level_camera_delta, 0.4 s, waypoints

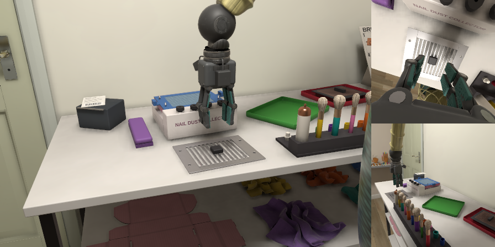R 67 286 761, -1 100 0, 96 1 29, 51. Base. Camera 387, -2 37 93, 100 4 0

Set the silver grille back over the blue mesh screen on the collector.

R500536495500500498500 B500500500
